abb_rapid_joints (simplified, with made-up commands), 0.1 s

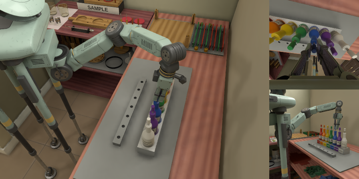R joints -7 119 89 66 55 108 -50, 693 -280 253, -16 4 -99, -24 -97 0, 15. Torso joints 610. Base. Camera 554 -883 981, 4 67 -74, 99 -10 -4
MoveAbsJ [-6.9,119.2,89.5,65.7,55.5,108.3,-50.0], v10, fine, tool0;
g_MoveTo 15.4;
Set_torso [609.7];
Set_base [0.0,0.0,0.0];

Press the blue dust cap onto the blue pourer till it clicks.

MoveAbsJ [-7.5,118.1,89.9,67.4,56.1,106.9,-50.6], v150, fine, tool0;
g_MoveTo 0.0;
Set_torso [608.2];
Set_base [-0.2,0.1,0.0];
